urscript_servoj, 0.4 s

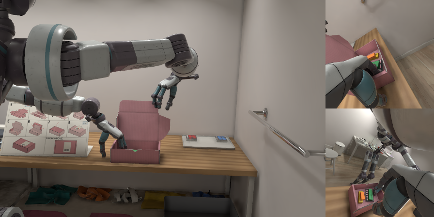R joints 126 51 -123 52 145 -115 -137, 680 -521 1053, -15 19 -97, -71 66 24, 48, tips 22 24 153, 29 92 155, 6 92 155. L joints 96 9 -97 94 69 -49 5, 561 -277 826, -1 7 -100, -12 99 7, 47, tips 21 -24 153, 30 -90 155, 6 -92 155. Torso joints 476. Base. Camera -953 -530 1329, 98 1 -17, 1 -100 3
servoj([2.1911, 0.8929, -2.1431, 0.9130, 2.5369, -2.0073, -2.3963]) # right
rq_move(152) # right
set_thumb([0.022, 0.024, 0.153]) # right
set_index([0.029, 0.092, 0.155]) # right
set_middle([0.006, 0.092, 0.155]) # right
servoj([1.6678, 0.1656, -1.6912, 1.6388, 1.2088, -0.8581, 0.0804]) # left
rq_move(155) # left
set_thumb([0.021, -0.024, 0.153]) # left
set_index([0.030, -0.090, 0.155]) # left
set_middle([0.006, -0.092, 0.155]) # left
set_torso([0.476])
set_base([0.000, 0.000, 0.0000])

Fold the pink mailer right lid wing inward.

servoj([2.1435, 0.8987, -2.1236, 0.9120, 2.5179, -1.9813, -2.4189]) # right
servoj([1.6674, 0.1526, -1.7052, 1.6222, 1.2040, -0.8736, 0.0810]) # left
rq_move(147) # left
set_index([0.030, -0.097, 0.155]) # left
set_middle([0.005, -0.093, 0.155]) # left
set_base([0.000, 0.000, 0.0001])
